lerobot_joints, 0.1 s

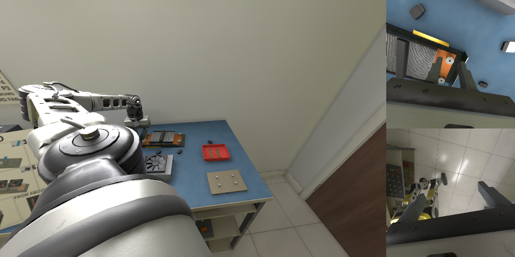R joints 50 87 -20 128 -72 115 -137, 280 -356 1143, 0 0 -100, 0 -100 0, 110. L joints 86 113 -109 77 -82 68 -153, 149 685 912, 0 0 -100, -91 41 0, 34. Torso joints 471. Base. Head 57 36. Camera 88 74 1360, 44 68 -58, 84 -54 0
{"right_j1.pos": 50.1, "right_j2.pos": 87.4, "right_j3.pos": -19.9, "right_j4.pos": 127.6, "right_j5.pos": -71.8, "right_j6.pos": 114.6, "right_j7.pos": -136.9, "right_grip.pos": 100, "left_j1.pos": 85.6, "left_j2.pos": 113.2, "left_j3.pos": -109.0, "left_j4.pos": 76.7, "left_j5.pos": -82.5, "left_j6.pos": 68.1, "left_j7.pos": -152.5, "left_grip.pos": 31, "t1.pos": 470.7, "forward.pos": 0.0, "left.pos": 0.0, "turn_left.pos": 0.0, "pan.pos": 57.3, "tilt.pos": 35.5}

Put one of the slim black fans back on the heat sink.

{"right_j1.pos": 50.1, "right_j2.pos": 87.6, "right_j3.pos": -19.9, "right_j4.pos": 127.6, "right_j5.pos": -71.7, "right_j6.pos": 114.4, "right_j7.pos": -137.0, "right_grip.pos": 100, "left_j1.pos": 81.8, "left_j2.pos": 119.6, "left_j3.pos": -104.9, "left_j4.pos": 86.4, "left_j5.pos": -84.1, "left_j6.pos": 68.3, "left_j7.pos": -130.7, "left_grip.pos": 49, "t1.pos": 470.6, "forward.pos": -0.1, "left.pos": 0.0, "turn_left.pos": 0.0, "pan.pos": 57.1, "tilt.pos": 35.5}
